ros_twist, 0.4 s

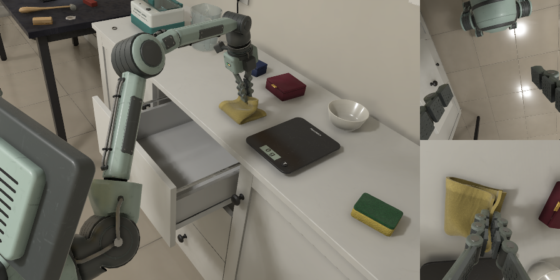R 377 -785 859, -1 -27 -96, -1 -96 27, 4. L 328 -63 1041, 0 0 -100, 0 100 0, 116. Camera -381 -66 1490, 62 -49 -62, -58 -81 6

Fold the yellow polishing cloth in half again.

right_twist: {linear: {x: 0.001, y: 0.001, z: -0.001}, angular: {x: 0.01, y: -0.01, z: 0.01}}
right_gripper: {position: 0.000}
left_twist: {linear: {x: 0.000, y: 0.000, z: 0.000}, angular: {x: 0.00, y: 0.00, z: 0.00}}
left_gripper: {position: 0.116}
